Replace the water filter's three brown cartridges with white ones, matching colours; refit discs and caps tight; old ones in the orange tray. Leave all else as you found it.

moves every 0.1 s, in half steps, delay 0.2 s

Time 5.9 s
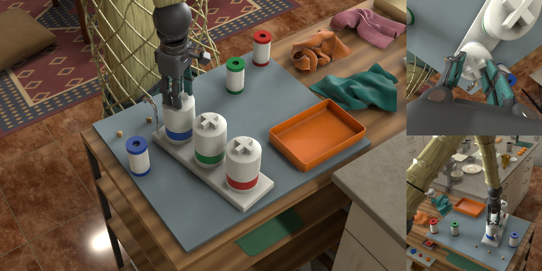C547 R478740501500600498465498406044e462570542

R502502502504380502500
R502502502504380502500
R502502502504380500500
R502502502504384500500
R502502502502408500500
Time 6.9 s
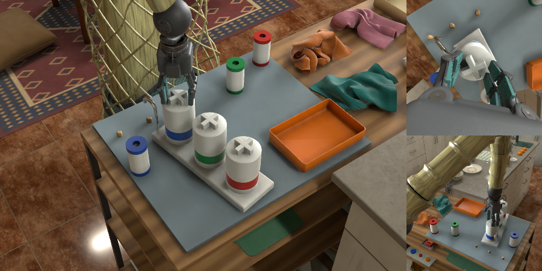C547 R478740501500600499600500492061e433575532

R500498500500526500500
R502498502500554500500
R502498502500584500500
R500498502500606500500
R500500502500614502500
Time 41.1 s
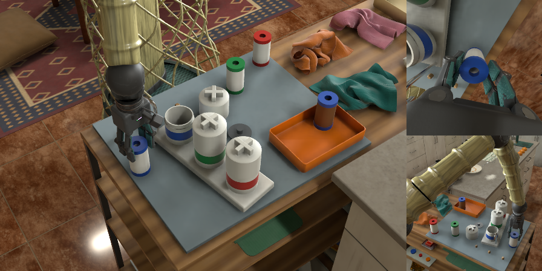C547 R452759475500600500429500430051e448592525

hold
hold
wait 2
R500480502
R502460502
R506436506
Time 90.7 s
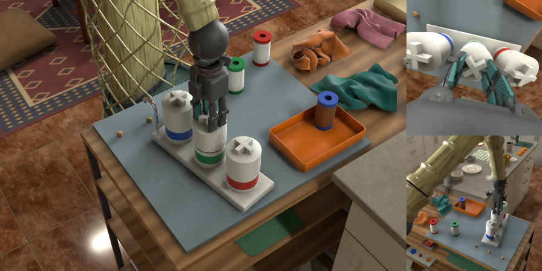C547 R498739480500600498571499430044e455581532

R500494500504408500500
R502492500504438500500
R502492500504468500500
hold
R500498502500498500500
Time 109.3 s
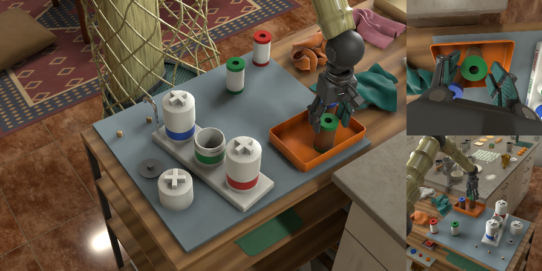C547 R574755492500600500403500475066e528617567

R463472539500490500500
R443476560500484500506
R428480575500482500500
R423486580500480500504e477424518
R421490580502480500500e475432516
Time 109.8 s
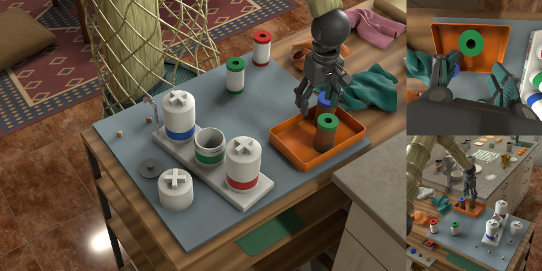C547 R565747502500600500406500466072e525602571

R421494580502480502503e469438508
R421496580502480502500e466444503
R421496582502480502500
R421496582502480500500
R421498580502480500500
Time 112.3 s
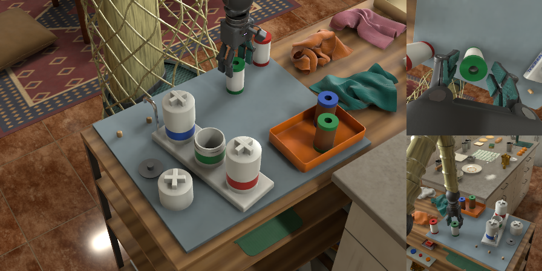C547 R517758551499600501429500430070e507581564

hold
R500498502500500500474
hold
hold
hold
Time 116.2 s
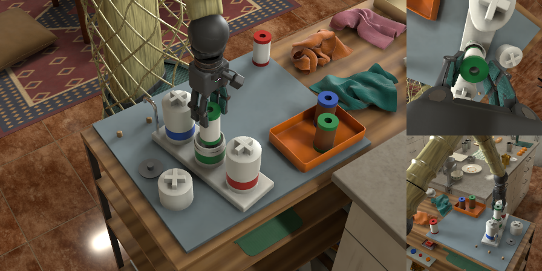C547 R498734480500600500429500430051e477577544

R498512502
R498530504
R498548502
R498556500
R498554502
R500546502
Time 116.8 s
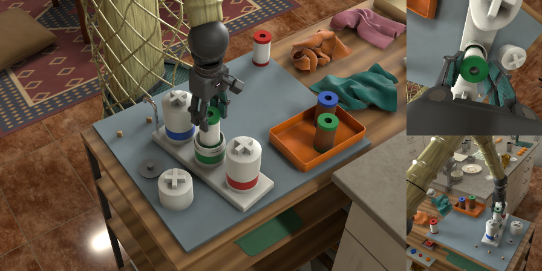C547 R498740480500600500429500430051e478581542

R500534502
R500522502
R500516502
R500514502
hold
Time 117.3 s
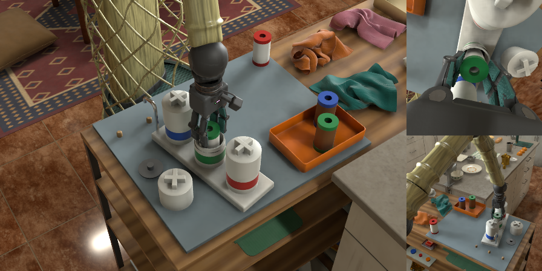C547 R497752480500600500429500430051e479590537

R500502502
hold
hold
R500502500500500500514
hold
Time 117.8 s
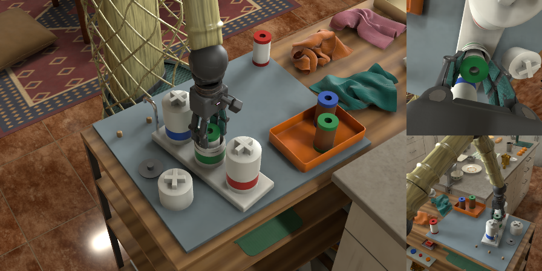C547 R498753480500600500429499430051e479591537

hold
R500500502
R500490502
R500472502
R498462500
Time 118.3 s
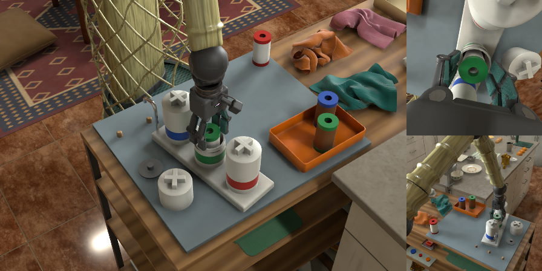C547 R497754480500600500429499430066e479591536

R496464498
R483474489502500500496
R462482475
R437492465500500500491
R415500459
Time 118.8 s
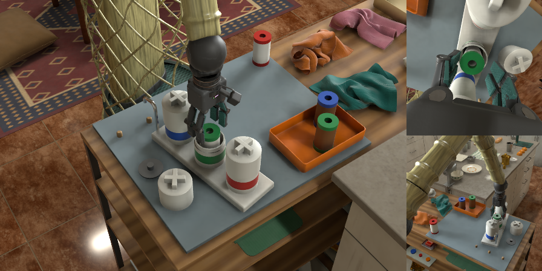C547 R495746478500600500429500430066e474585537

R402508470500500500486
R403514488
R409526505
R425540516
R440554517
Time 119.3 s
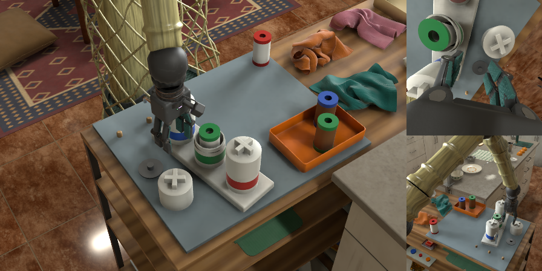C547 R473747471500600500429500430051e460586531

R461566513
R479562508
R492544503
R500524502
R500514504
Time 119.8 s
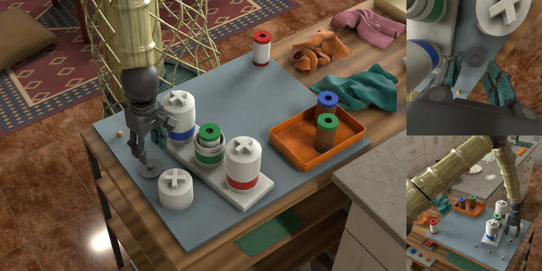C547 R459763474500600500429500430052e451597524

R500508502
hold
hold
hold
hold
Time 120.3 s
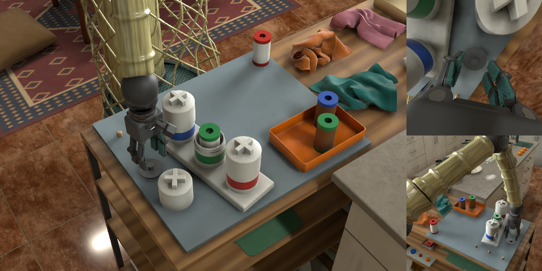C547 R459767474500600500429500430052e451599523

R502508502500500500489
R500522500500500500480
R500534498
R500538498
R500530500
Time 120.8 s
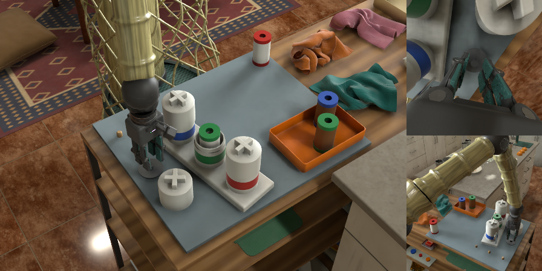C547 R459770474500600500429500430032e452601522

R500518502
R502506502
hold
hold
R500498502500500500475
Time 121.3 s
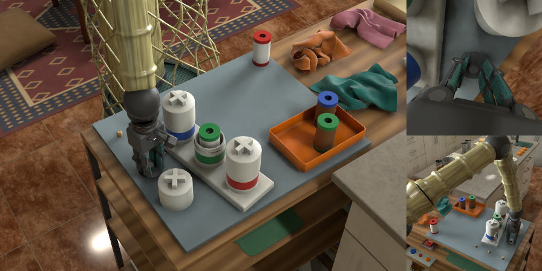C547 R459776474500600500429500430032e452607520

hold
hold
hold
hold
hold
hold
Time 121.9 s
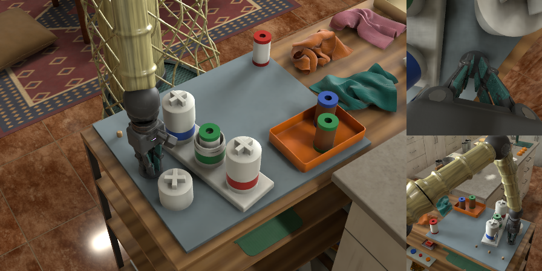C547 R459776474500600500429500430013e452607520

hold
R500482502e506484506
R502460502e505466512
R510434503e506444521
R518414505e510430529
R534406507e521424538
R548410508e535430543
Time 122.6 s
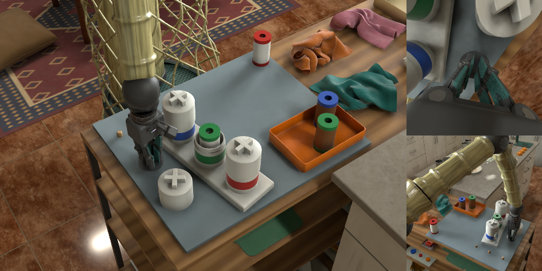C547 R461763474500600500429500430013e453596524

R567422511
R583436515
R593450515
R595462516
R591474515
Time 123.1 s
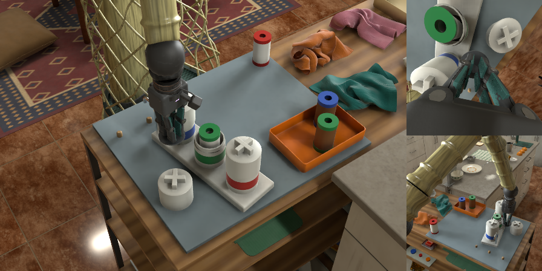C547 R477745477500600500429500430013e462583533

R579486514
R555500510
R534514507
R514524503
R502524500
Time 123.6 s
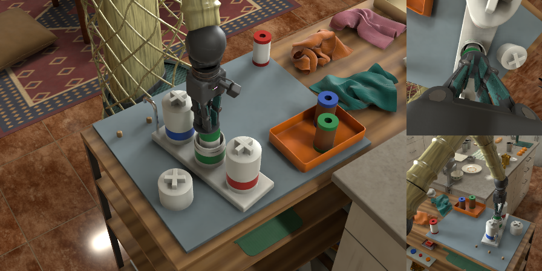C547 R497741480499600500429500430013e477581541

R500520500
R502516502
R502508502498500500500
hold
hold
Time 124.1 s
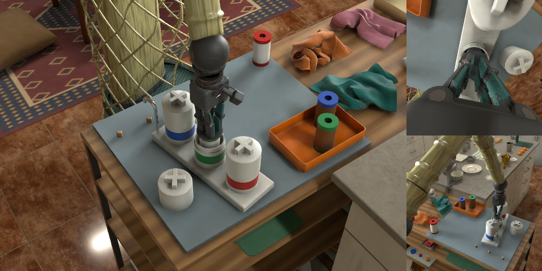C547 R498746480500600500429500430013e479586539

R500502500500500500519
hold
hold
hold
R500496502
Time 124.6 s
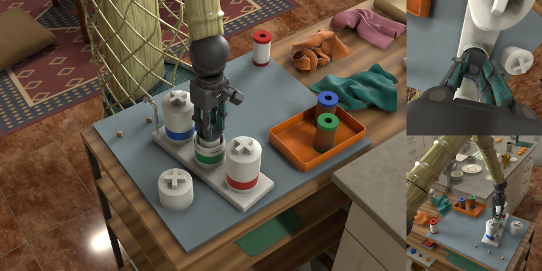C547 R498747480500600500429500430032e479586539

R500484502
R500474500500500500507
R491474489
R480482476500500500523
R464492451
R447500430500500500519
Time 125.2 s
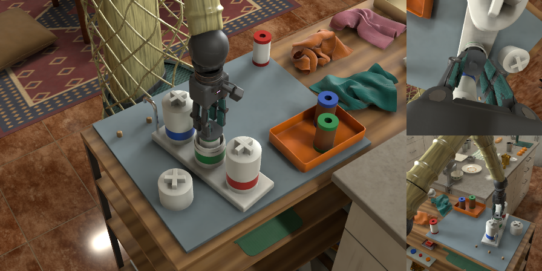C547 R497743479500600500429500430039e477583540

R436510419
R436516417
R444524427e465548463
R454528442
R473528466
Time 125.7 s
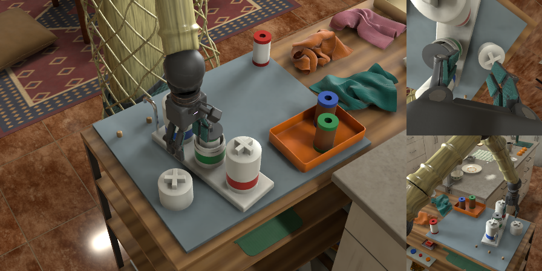C547 R484743461500600501429500430070e466590531

R489524485
R498518498
R500512502
R502506502
hold
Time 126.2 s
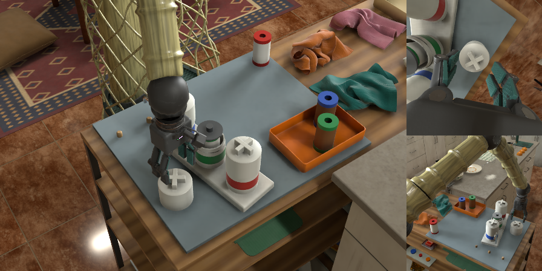C547 R477751452500600500429500430070e462600526

hold
hold
R500508502500500500494
R498522502500502500490
R498536502
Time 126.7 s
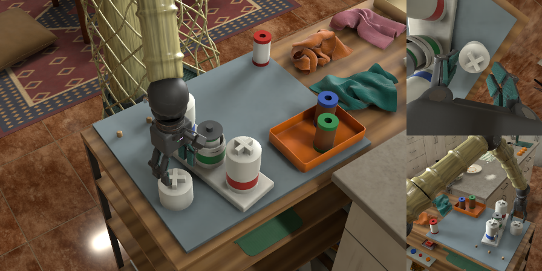C547 R477752452500600500429500430070e462600525

R500540500
R500532502
R500520504
R502508502
R500502502
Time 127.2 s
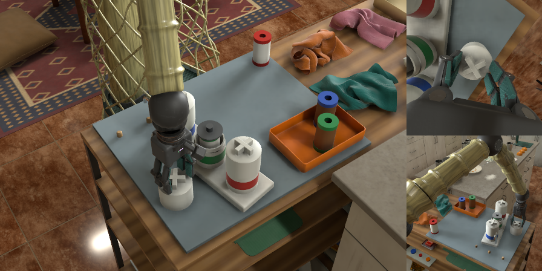C547 R476761452500600500428500430060e463607523

hold
R500498500500500500473
hold
hold
hold
R500498502
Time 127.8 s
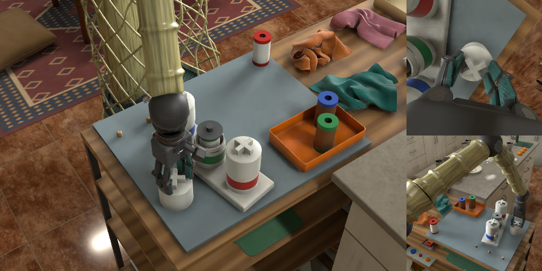C547 R476762452500600500428500430046e463608523

hold
hold
R500482502500494500500
R502464502500482500500
R502444504500456500500
R504428506500430500500
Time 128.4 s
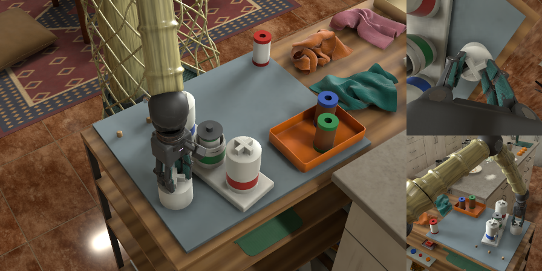C547 R477758452500600500433500426044e461605523

R507418511500414500500
R511414517500406500500
R518416523500404500500
R524422530502404500500
R531430541502404500500e456450519
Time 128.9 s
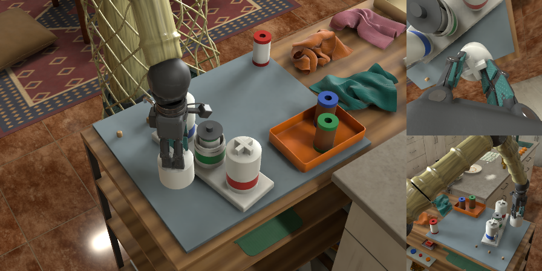C547 R479738455500600499505499400044e447588527

R538440549502404500500
R546454558502404500500
R549466564502404498500
R547474564500408498500
R545482560500414500500
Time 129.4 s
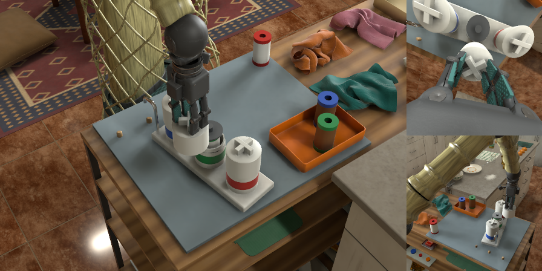C547 R488724467500600500576500435044e439578531

R538494549502432500500
R527506536502450500500
R515514519500468498500
R505516508500480498500
R502514502
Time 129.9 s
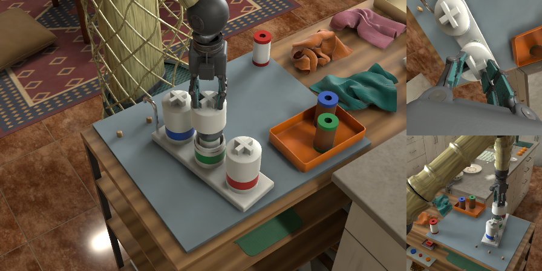C547 R498722480500600500600500495044e434576532

R500510502
R500504502
hold
hold
R500512502
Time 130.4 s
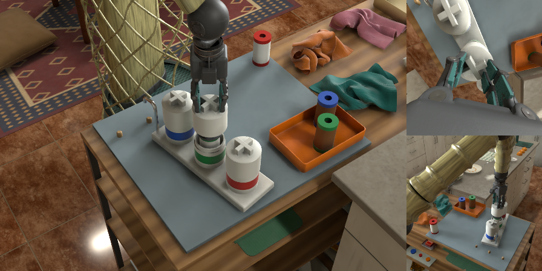C547 R498725480500600500600500501044e433579530

R500528502
R500542500
R502546500
R500540502
R500528502
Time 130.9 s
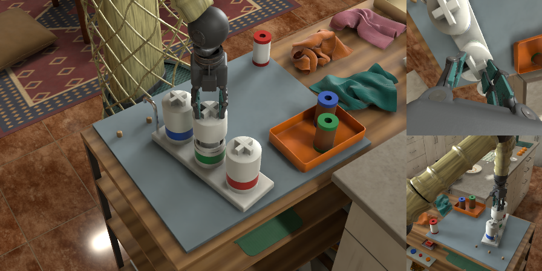C547 R498732480500600500600500500044e436582528

R500520502
R502516502
hold
R502504500500508500500
R502504500500550500500
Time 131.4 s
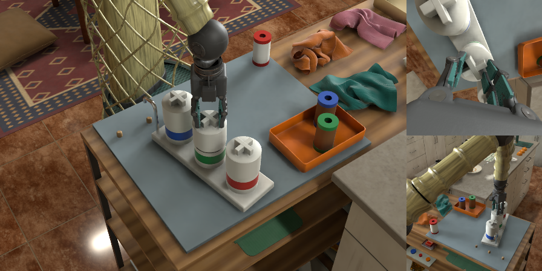C547 R498739480500600500600500500044e439587526

R502504500500594500500
R502504500500614502500
R502504500500620502500
R500504500500620502500
R500504500500620502500
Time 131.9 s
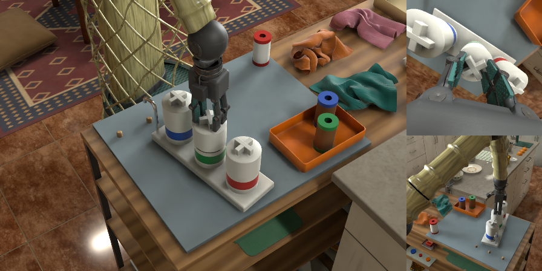C547 R498739480501600500570499429044e452583531

R500502500500622502500
R500502500500620504500e586496533
R500502502502620504500
R500500502502620502500
R500500502502620502500
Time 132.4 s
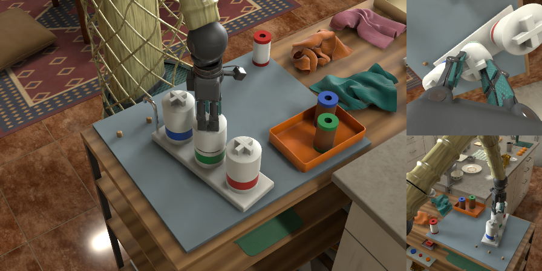C547 R498739480501600499477500403044e467580537

R500500502502620502500e581514536
R500500502502620502500
R500500502504620502500
R500500502504620502500
R500500502502618502500
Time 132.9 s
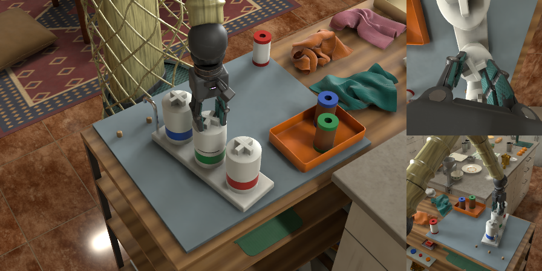C547 R498739480501600499402500479044e486581546

R500500502502618502500
R500500502502618502500
R500500502502618502500e573544540
R500500502502616502500
R500500500502598502500
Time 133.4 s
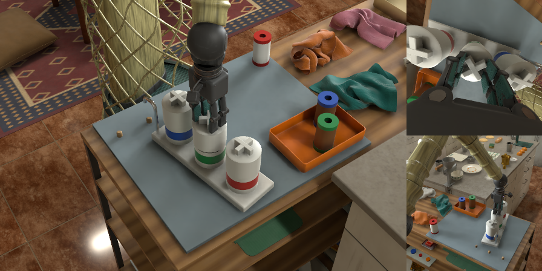C547 R498740480501600499438501578044e504588555

R500500500502576502516
R500500500502542500500
R500500500502514500500
hold
R498500502500494502500
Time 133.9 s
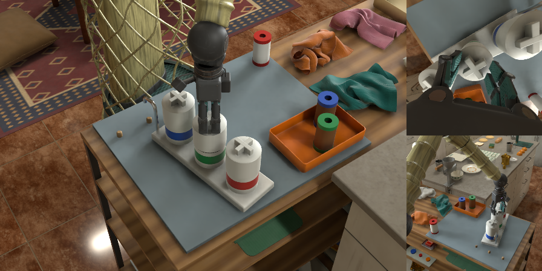C547 R498740480501600500501500600060e515596562

R500498502500472500500e494496496
R500496502500446500500
R500498502500416500500
R500500502502396500500
R500498500502386500500
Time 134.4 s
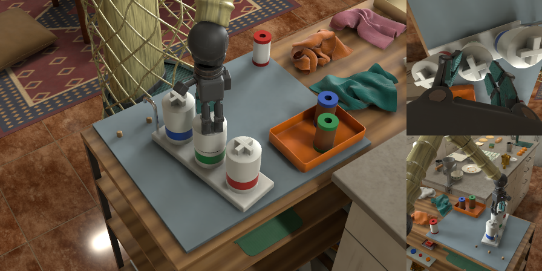C547 R498740480500600500473500596060e514595561

R500498500500384498500
R500498502500384498500e437470465
R500498502500384500500
R502498502500384500500
R502500500502384500500
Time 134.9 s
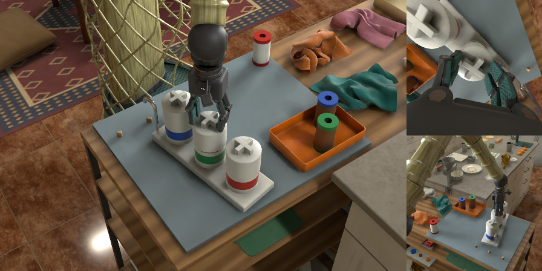C547 R498740480500600500403500523060e498585552

R500500500502384498500
R500500502500386498500
R500498502500384498500
R502498502500384500500
R500498502500386500500e442500473
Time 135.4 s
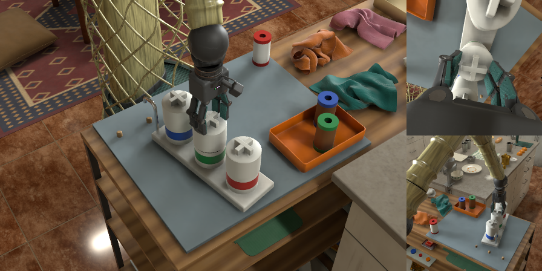C547 R498740480500600500435500424060e480581543

R500498500500386500500
R500500500500386498500
R500500502500386498500
R500498502500384500500
R502498502500386500500
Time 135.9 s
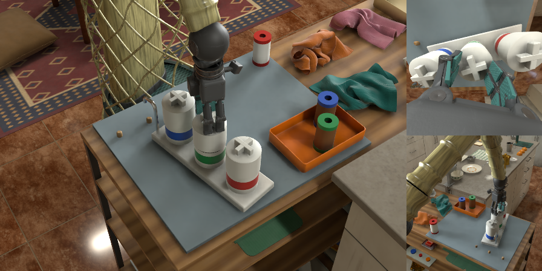C547 R498740480500600500537500407060e462581535

R502500502502386500500e432520473
R500500500500390498500
R500498500500410498500
R500498502500440500500
R500498502500468500500
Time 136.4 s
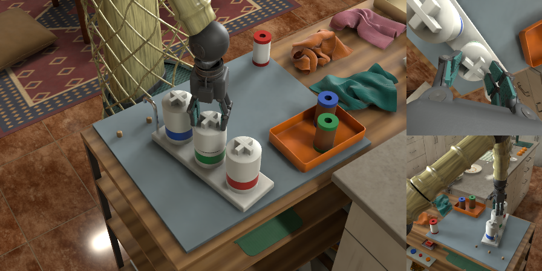C547 R498740480500600500599500486060e444586527

hold
hold
hold
hold
hold
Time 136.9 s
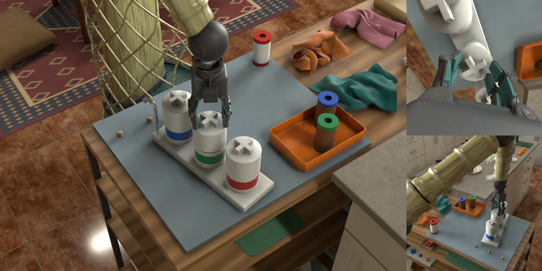C547 R498740480500600500600500506060e438588525

R502498502500500500473
hold
hold
hold
R502500500500516500500
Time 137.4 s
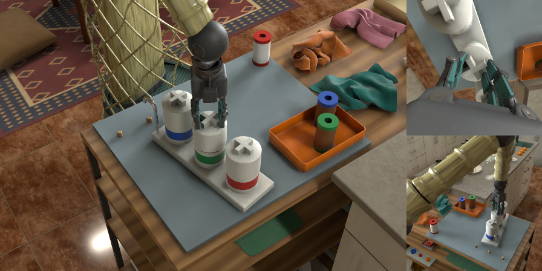C547 R498740480500600500600500506044e438588525

R502500500500542500500
R502500500500570500500
R502500500500598502500
R502502500500614502500
R502502500500620502500
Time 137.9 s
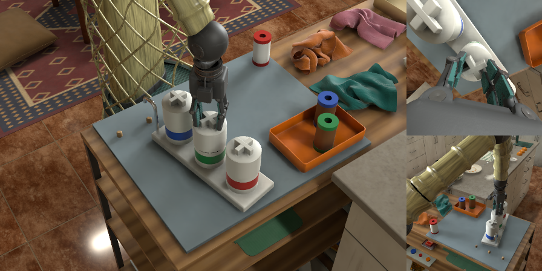C547 R498740480500600500595500468044e443586527

R502502500500620502500
R500502500500618502500
R500502500500618504500e584492535
R500500500500618504500
R500500502502620504500
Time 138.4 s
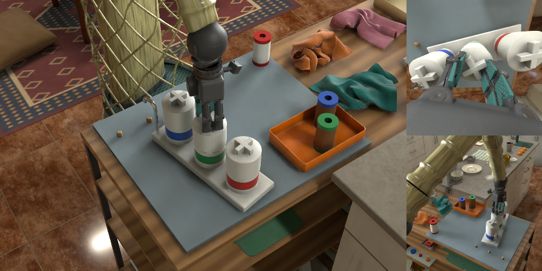C547 R498740480501600500514500401044e460581534

R500500502502618504500
R500500502502618504500
R500500502502618504500e583514537
R500500502504618502500
R500500502504618502500
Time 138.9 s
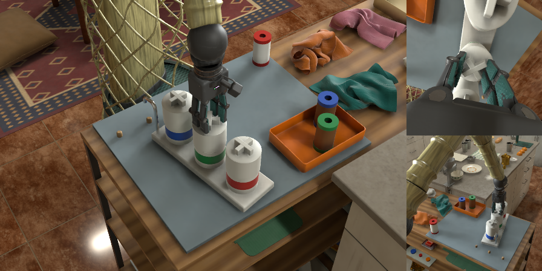C547 R498740480501600499412500453044e483581544

R500500502504618502500
R500500502502618502500e579534540
R500500502502604502500
R502500502502578502500
R500500500502546502516
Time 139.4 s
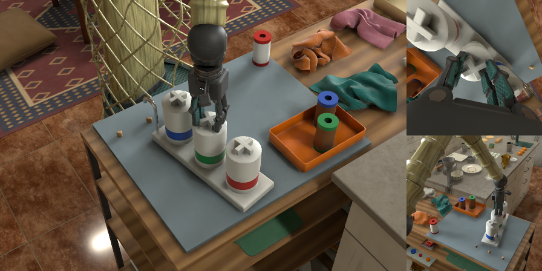C547 R498740480501600499417501555044e501587554

R500500500502520502500
hold
hold
R500500502502478500500
R500498502502444500500
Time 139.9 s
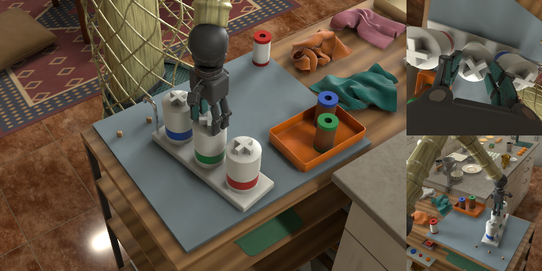C547 R498740480500600500430500572060e505589556

R498498502500414500500e454478474
R498500502500394498500
R500500502500384498500
R502498500500382498500
R500498500500380500500e438486467
